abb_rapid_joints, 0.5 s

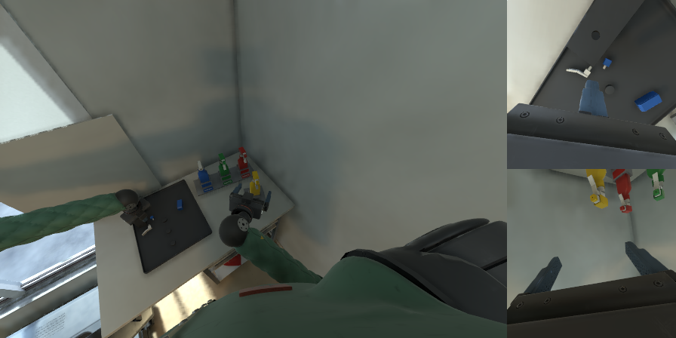R joints -7 13 -43 140 -63 -96 54, 491 -130 348, 78 -52 -36, 56 83 0, 110. L joints 69 60 -108 107 56 -62 -77, 646 395 101, 11 12 -99, 68 -74 -1, 0. Torso joints 944. Base. Camera 134 -17 901, 63 -19 -75, -29 -96 0
T_ROB_R: MoveAbsJ [-6.6,13.1,-43.3,139.8,-62.6,-95.8,54.3], vmax, fine, tool0;
T_ROB_R: g_MoveTo 110.0;
T_ROB_L: MoveAbsJ [68.9,60.2,-107.8,107.0,55.9,-61.9,-77.3], vmax, fine, tool0;
T_ROB_L: g_MoveTo 0.0;
Set_torso [944.4];
Set_base [0.0,0.0,0.0];

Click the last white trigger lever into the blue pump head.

T_ROB_L: MoveAbsJ [67.0,60.6,-107.8,105.9,53.5,-60.1,-74.4], vmax, fine, tool0;
T_ROB_L: g_MoveTo 0.3;
